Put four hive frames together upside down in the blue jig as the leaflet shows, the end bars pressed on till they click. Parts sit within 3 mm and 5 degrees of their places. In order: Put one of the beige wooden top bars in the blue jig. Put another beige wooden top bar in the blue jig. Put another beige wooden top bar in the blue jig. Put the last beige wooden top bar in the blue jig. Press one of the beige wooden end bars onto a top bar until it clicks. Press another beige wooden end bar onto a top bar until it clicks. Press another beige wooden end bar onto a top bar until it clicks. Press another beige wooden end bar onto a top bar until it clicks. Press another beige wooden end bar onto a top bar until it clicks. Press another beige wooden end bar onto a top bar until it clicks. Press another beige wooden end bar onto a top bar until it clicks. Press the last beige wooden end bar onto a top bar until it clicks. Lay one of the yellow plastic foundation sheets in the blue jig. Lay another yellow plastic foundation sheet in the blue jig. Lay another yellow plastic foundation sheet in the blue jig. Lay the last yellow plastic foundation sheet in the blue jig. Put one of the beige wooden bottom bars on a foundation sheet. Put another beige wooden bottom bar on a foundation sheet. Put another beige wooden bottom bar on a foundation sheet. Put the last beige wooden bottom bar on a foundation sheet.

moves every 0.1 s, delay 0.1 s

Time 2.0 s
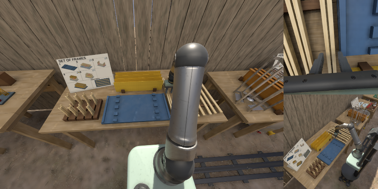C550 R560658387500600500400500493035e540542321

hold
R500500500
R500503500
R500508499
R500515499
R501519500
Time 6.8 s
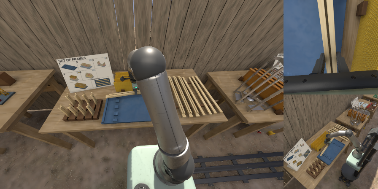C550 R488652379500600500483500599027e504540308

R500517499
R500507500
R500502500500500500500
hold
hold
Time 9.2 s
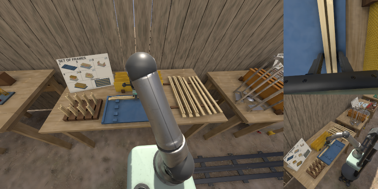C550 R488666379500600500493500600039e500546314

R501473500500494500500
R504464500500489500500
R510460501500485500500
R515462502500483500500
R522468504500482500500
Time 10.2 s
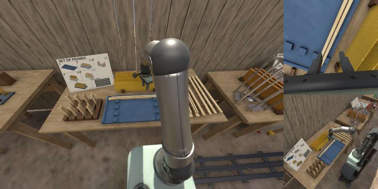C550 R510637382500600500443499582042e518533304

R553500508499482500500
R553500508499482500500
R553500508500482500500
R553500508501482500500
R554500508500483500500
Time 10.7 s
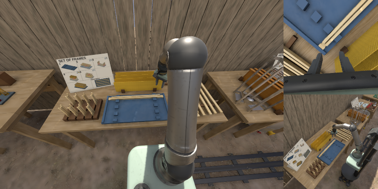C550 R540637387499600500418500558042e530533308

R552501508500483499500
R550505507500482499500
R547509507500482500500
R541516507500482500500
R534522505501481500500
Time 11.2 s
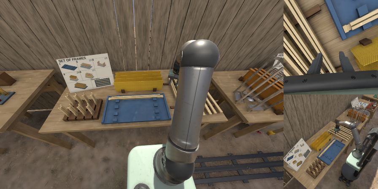C550 R567640391500600499404500527042e542537315

R525529503501482500500
R518533503500483499500
R510531502500486499500
R504526501500489500500
R501516499
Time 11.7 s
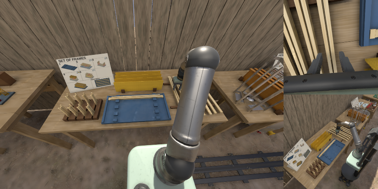C550 R578657393500600499400500494042e552546324

R500507500
R499502500
hold
hold
hold
R500504500
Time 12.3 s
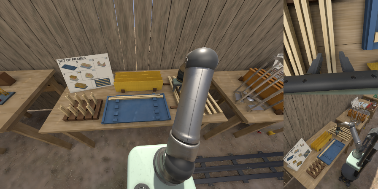C550 R578659393500600500400500493042e552547324

R500508500500499500500
R500514500
R500518500
R500516500
R500510500
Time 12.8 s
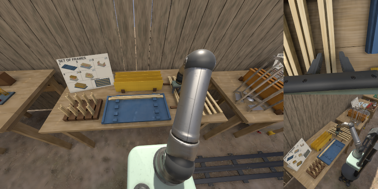C550 R578666393500600499400500492042e553549327

R500504500
R500502500
hold
R500500500500500500460
R500500500500500500460
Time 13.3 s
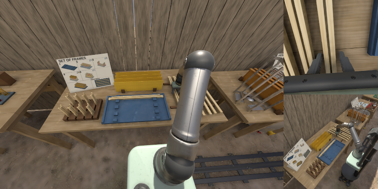C550 R578668393500600500400500492039e553551328

R500500500500500500473
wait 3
R500494500
R500487500500502500500
R498483499500507500500
R494481498500512500500
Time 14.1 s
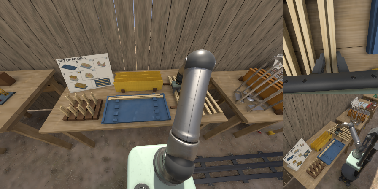C550 R578665393500600500400500494027e553549327

R486482496500516500500
R480483493500518500500
R471486490500518500500
R463489488500518500500
R456493487500517500500
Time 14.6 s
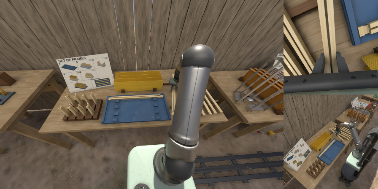C550 R566655389500600500404500527027e542541320

R454497486499517500500
R454499485499518500500
R456500486500518500500
R457499486500518500500
R458499487500518501500
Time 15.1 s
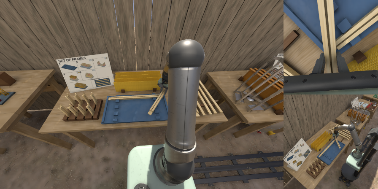C550 R542654381500600500419500558027e529536313

R457500487500518501500
R458500486500518500500
R458500486500517500500
R457500486500517500500
R455500486499517500500
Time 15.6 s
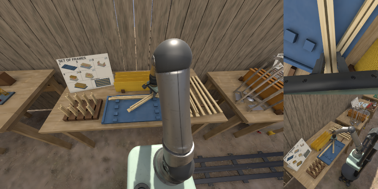C550 R518654373500600500443500582027e517534306

R452501485499516501500
R454503485500517501500
R458506486500518500500
R467508489500518500500
R477510493500517500500
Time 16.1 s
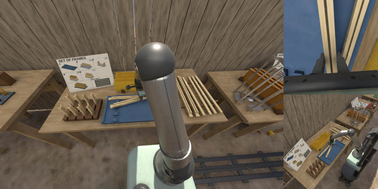C550 R496656366500600500471500596027e507535302

R487511496500513500500
R494511499500509500500
R498507500500505501500
R500504500
hold
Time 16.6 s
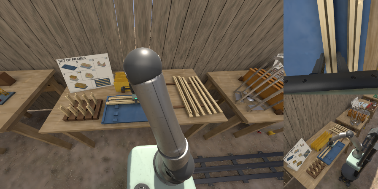C550 R489661364499600500492500600027e502537302

hold
R500500500
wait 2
R501503500
R501506500
R501508500
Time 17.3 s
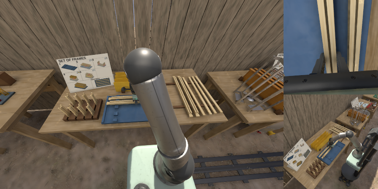C550 R489662364499600500492500600027e502538303

R501509500
R501508500
R500507500
R500504500
hold
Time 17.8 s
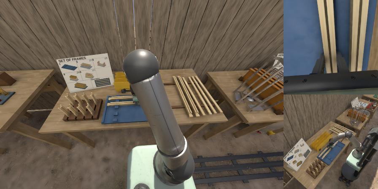C550 R489667364499600500492500600027e500540305

hold
R500500500500500500512
hold
hold
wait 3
R500493500
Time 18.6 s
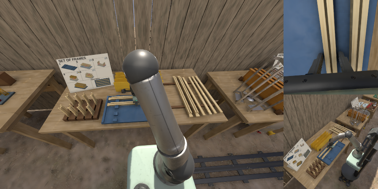C550 R489667364499600500492500600039e500540305

R500484500500499500500
R500470500500494500500
R501459500500489500500
R505452501500484500500
R511452503500482500500
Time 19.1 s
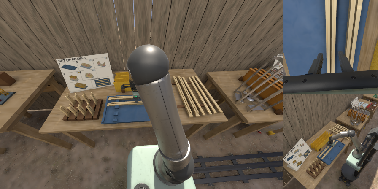C550 R490649364499600500477500597039e507532297

R520459506500481500500
R527466508500481500500
R535475511500481500500
R542483512500481499503
R549491514499481499500
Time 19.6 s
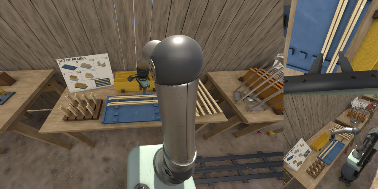C550 R507632369499600500443500582042e519527292

R552497515500482500500
R554500516500483500500
R554500516500483500500e510504515
R554502516500483500500
R553504515500483499500
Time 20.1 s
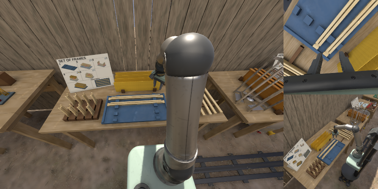C550 R533631377499600499421500562042e525528297

R553507515500482499500
R552510515501482500500
R552515515501482500500
R551520514500481499500
R548526514500481499500
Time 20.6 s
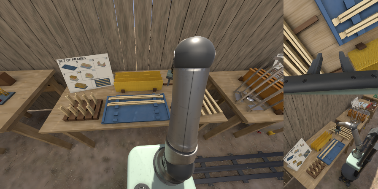C550 R565638386500600499404500528042e537536312

R546529513501482500500
R544531513501483500500
R541531512500483500500
R533528510500487500500
R523524507501491499500
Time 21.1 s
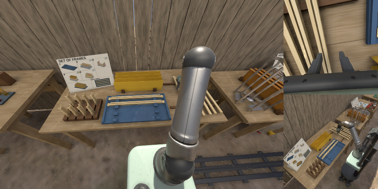C550 R588655393499600499400499497042e552548326

R511515503
R503507501
R500502500500500500500
hold
hold
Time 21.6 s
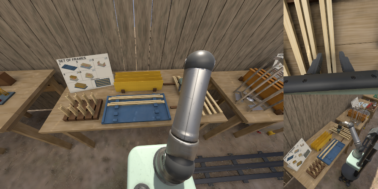C550 R591659394500600500400500493042e554551328

hold
R500504500
R500509500
R500515500
R500518500
R500515500
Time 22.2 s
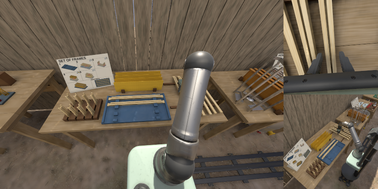C550 R591664394500600500400500493042e555553330

R500510500
R500505500
hold
hold
R500499500500500500460
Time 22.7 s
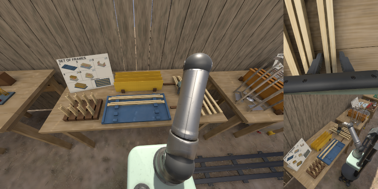C550 R591668394500600500400500493042e555555331

R500500500500500500460
R500500500500500500470
hold
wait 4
R500494500
R499487500500501500500
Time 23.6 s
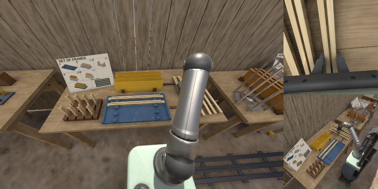C550 R591668394500600500400500493027e555555331

R496483498500507500500
R491484496500513500500
R481485492500517500500
R470487487500518500500
R460491482500517500500
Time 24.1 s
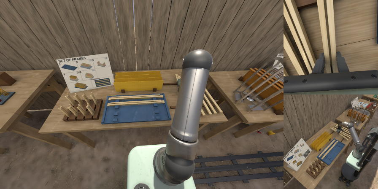C550 R586660392500600500401500510027e550549327

R453494479499517500500
R452497479499517500500
R452499479500517500500
R454500479500518500500e471488483
R453499480500518501500e472490484
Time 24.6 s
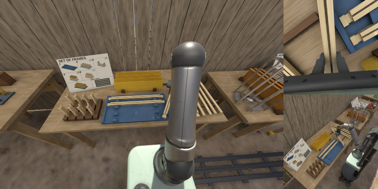C550 R559657380500600500411500546027e532538316

R454500480499518501500
R454500480499518500500
R454500480500518500500
R454499480500519500500
R454499479500519500500
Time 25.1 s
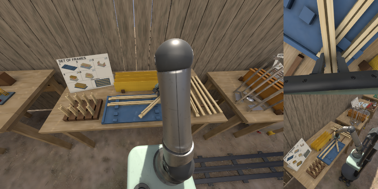C550 R536657369500600500430500571027e521534308

R453500480500518500500
R453500479499517501500
R453500480499516501500
R452501479500516500500
R452502479500515500500
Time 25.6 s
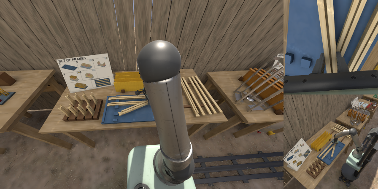C550 R511657358500600500459500591027e509532297

R458504481500516500500
R467505486500517501500
R479506491500514501500
R491507496500510500500
R497506499500506500500
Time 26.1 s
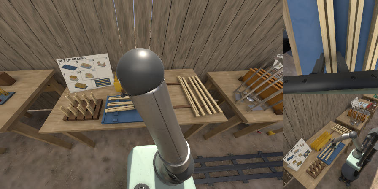C550 R490660349500600500489500599027e499533290

R500504500
hold
hold
R500500500
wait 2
R501503500
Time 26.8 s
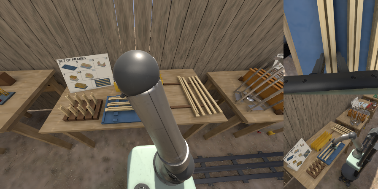C550 R490662349500600500493500600027e498534291

R501506501
R501508501
R501509500
R501509499
R500507500
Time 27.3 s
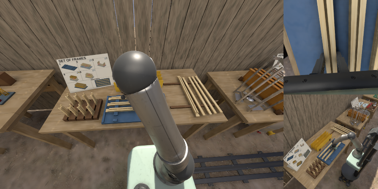C550 R490666349500600500493500600027e497535293

hold
R500501500
hold
hold
R500500500
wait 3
R500500500500500500512
hold
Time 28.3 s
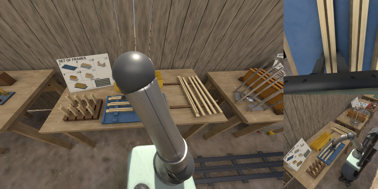C550 R490667349500600500493500600027e496536295

hold
hold
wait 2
R500493500
R500484500500499500500
R502470501500495500500
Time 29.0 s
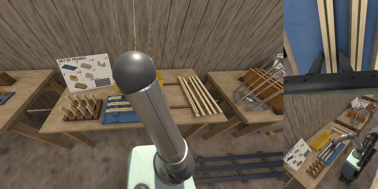C550 R490665349500600500492500600039e497536294

R505459502500490500500
R513454505500485500500
R522456509500482499500
R533465513500481499500
R541475516500481500500
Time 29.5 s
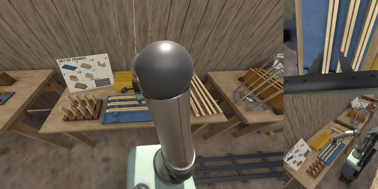C550 R498643352500600500468499595039e510527284

R547486519499482500500
R551494521499484500500
R552499521500485500500
R552500520500485499500
R552500521500485499500
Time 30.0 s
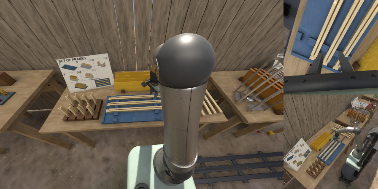C550 R525637363499600500439500579039e520526288

R552500521501485500503
R553500521501485500500
R552500520500485499500
R552501521500485499500e512512527
R552500521500485500500
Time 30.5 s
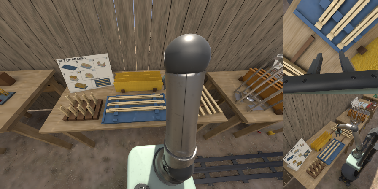C550 R557637376500600500417500556042e528531304

R552500521500485500500
R552500520501485500500
R552501521501485500500
R552503521500485499500
R550510520500484499500
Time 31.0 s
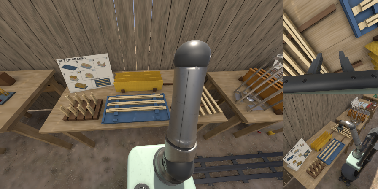C550 R582638386500600500406500533042e538538316

R546518518501482500500
R539529515501481500500
R528537511500482500500
R516537507500485499500
R507532503501489499500
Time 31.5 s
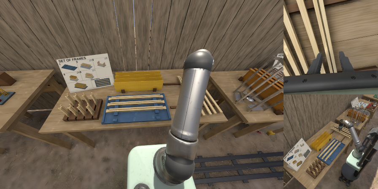C550 R603652394499600499400499500042e554552329

R501520501501494500500
R500509500
hold
R500501500
hold
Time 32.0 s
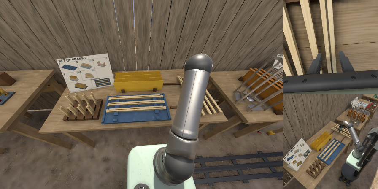C550 R604659395500600500400500492042e557556332

hold
R500503500
R499508500
R499514500e498507506
R500518500
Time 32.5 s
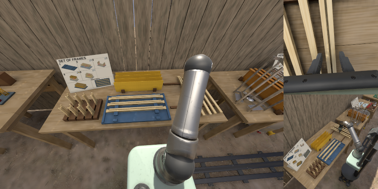C550 R604662395500600500400500492042e557557332

R500516500
R500510499
R500505499
R500502500
hold
